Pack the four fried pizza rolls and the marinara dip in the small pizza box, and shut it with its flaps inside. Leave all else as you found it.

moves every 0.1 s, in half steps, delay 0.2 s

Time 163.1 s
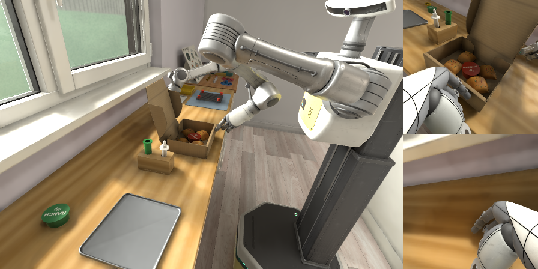C529 R467601469523562425420556521051t511505634i516599635m507547580r489544571e552539543 L535598456476574563575473561051t511496634i516403635m506453581r489457571e516507397

R542494472516492479500 Li501499500
R534496477513492485500t499495499
R527498482509494489500
Rt499494500 Li501497500
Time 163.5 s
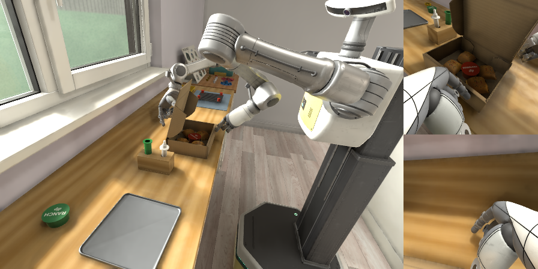C529 R475600464537564433428566523050t511506633i516599635m507547580r489544571e548532538 L535598456476574563574473561051t511496634i516404636m506453581r489457571e516507397

Rt499493500
Rt499492500 Li502496500
R506500498t499491499 Li502495500
hold
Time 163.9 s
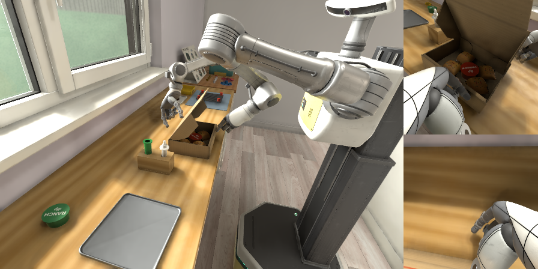C529 R476600463540564434430567524050t511507634i516599635m507547580r489544571e548532537 L535598456476574563574473561050t511496634i515405636m506453581r489457571e516507397

Rt499491499 Li503494500
Li503494499
R504502500t499491499 L500500504i503493499
R504502504 L501498508
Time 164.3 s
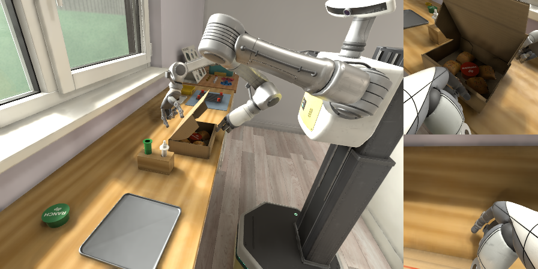C529 R477599463540564434430567524052t511505634i516599635m507547580r489544571e548532537 L535598456476574563574473561050t511496634i515405636m506453581r489457571e516507397

R507500511 L501498514
R507500517 L501498518i503494500
R507500517500498500500 L501498518500500502500
R509502511500496500500t499495500 L500500518
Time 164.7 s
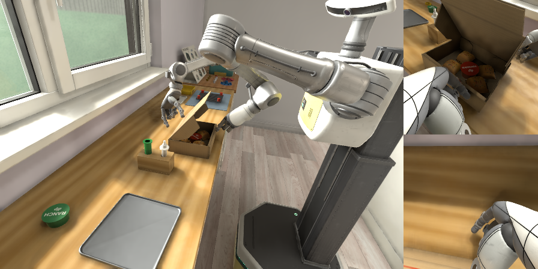C529 R477599466540564434430567524054t511502633i516599635m507547580r489544571e549532539 L536598458476574563574472561052t511496634i516402635m506453581r489457571e517508399

R512502501502492498500t499496500 L499500512500498502500
R513502493503488494500t500497499 L499498506500494502500
R513502489503486492500t500499499 L498498504500492500500i502497500
R515502487501486492500 L498498504502492500500
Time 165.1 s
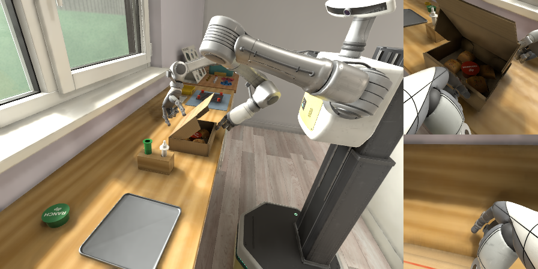C529 R479599467544564437431569521055t510501634i516599635m507547580r489544571e548532538 L536598461474574562573473563052t511496634i516401635m506453581r489457571e517509402

R513502489501488494500t500499500 L498498502502494502500i502498500
R509502491502492496500t500500501 L498500502500496502500
Rt500501500 Li502499500
R504500496500498500500t500501500
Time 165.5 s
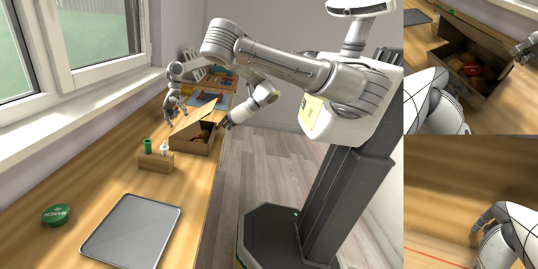C529 R481599465554561442434573516054t511502633i516599635m507547580r489544571e546533534 L536598462471574560569473567052t511496634i517401635m506453581r489457571e518510404

Rt500501500
Rt500501500 Li501499500
Rt500502500 Li501500500
R508498497500500506500
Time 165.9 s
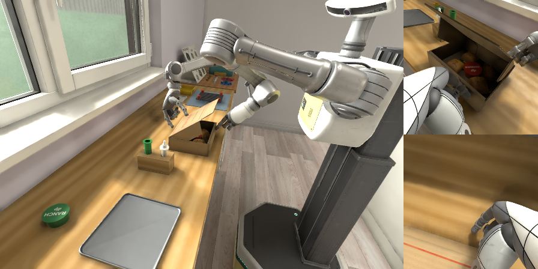C529 R481599465555561443434574516053t511503633i516599635m507547580r489544571e546533533 L536598462470574560569473568052t511496634i517401635m506453581r489457571e518510404

R514492497503500508500
R522484496505500512500 Li501500500
R526478498505498514500
R528476498505498516500 Li501500500
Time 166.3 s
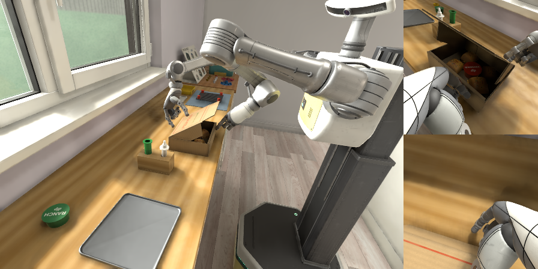C529 R484597465551565444430569517051t511505633i516599635m507547580r489544571e547530536 L535598462470574560569473567052t511496634i517401635m506453581r489457571e518510404

R528478498505500514500 L502498498
R524484496505500508500t500499501e509474511 L510496495i501501500
R520492496e504482504 L519496490
R514496495500500502500e502492502 L535496483
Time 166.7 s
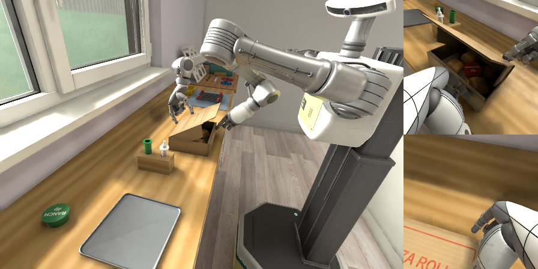C529 R489594465547571447425564519051t511505634i516599635m507547580r489544571e551523541 L536597461470574560569473567052t511496634i517402635m506453581r489457571e518510404

R512500495500500504500t500499500e502502504 L548492476i499500500
R508500497500500506500 L548486478498502498500
R508500497503500508500 L539482483494504495500e507484507
R506502498503500512500 L523476490489506491500
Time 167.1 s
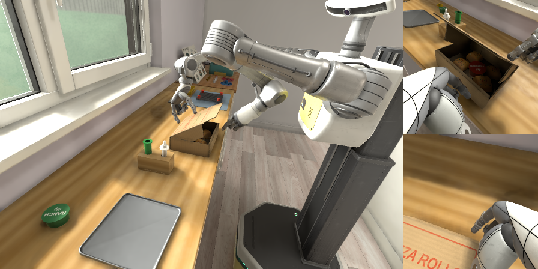C529 R491594464544572447423561519053t511503634i516599635m507547580r489544571e552521543 L546595457472575560569473567052t511496634i517402635m506453581r489457571e519510408

R508504495503498518500 L510468497487506487500
R510506497506500522500t500501500 L502464500485506483500
R512506497508500525500 L498464500482506481500
R512506495508500527500t500502500 L490470503482508481500
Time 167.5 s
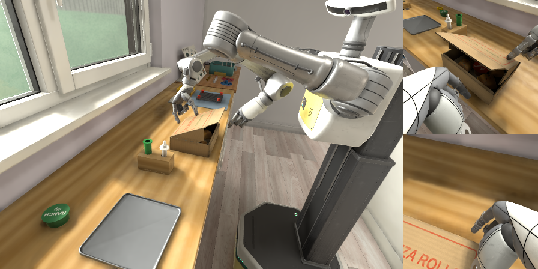C529 R492595464535579450416550521054t511502634i516599635m507547580r489544571e554518545 L548589456482583552569473567052t511496634i516402635m506453581r489457571e520503404

R512506495506500526500 L480476506482508481500
R510504495504500522500 L474488506483508483500
R508504497503500516500 L470500506485506485500
R506504498503500508500 L470508506489504489500
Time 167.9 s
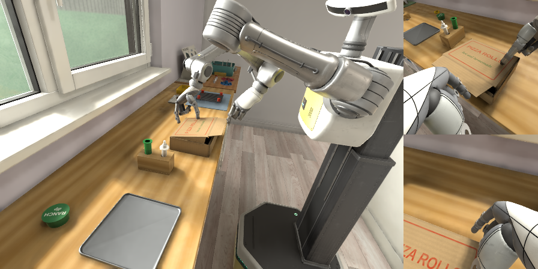C529 R493596464520586453409534522051t511505634i516599635m507547580r489544571e555512546 L544586457496591541570473567050t511496634i515405635m506453581r489457571e519499396

L474508504493504493500i502497500
L484504501i502496500
Rt500498500 Li503495500
hold
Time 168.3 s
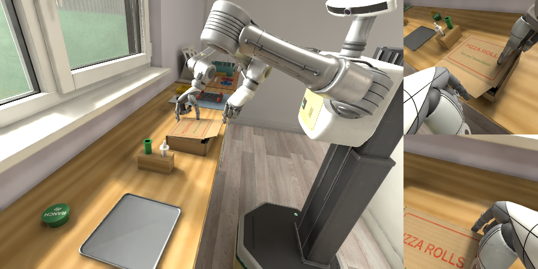C529 R493597464519587454408532523051t511505634i516599635m507547580r489544571e556511546 L540587458502593536569472567050t511496634i515405635m506453581r489457571e517501392

Rt500497500i500499501 Li503494500
Ri500498501 Li503494500
R504504498500502502500t499497500 L504500496500504502500i504494500
R504504498502506502500 L509498491500506502500
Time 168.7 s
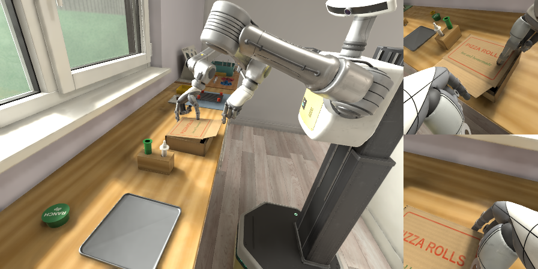C529 R493597464519587454408532523053t511504634i516601635m507547580r489544571e556511545 L541587458502593536569472567051t511496634i515403636m506453581r489457571e517501392

R504504496502508502500i500497500 L515496487500508502500
R506504496502508504500t500503500i500497500 L517492487500510502500
Rt500510501i500493501m500500498r500500498 L509488491500508502500
R504504498t501517501i500489501m500500496r500500497 L500484496i500499500
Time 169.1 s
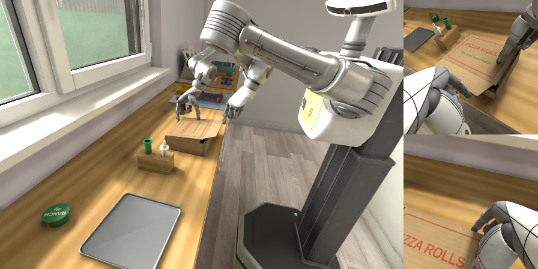C529 R493597464515587453409531527056t510500634i516598636m507547580r489544571e555509545 L543587456504593536573472563053t511496634i518399636m506453581r489457571e517500391

R502502498500502502500t500511500i500492500r500500497 L488492501i498503500
Rt500505500i500496500m500500497r500500497 L478504504498500498500
Rt499502499i500498499m500500497r500500497 L480516504i498503500
Rt500502499m500500497r500500497 L490526501
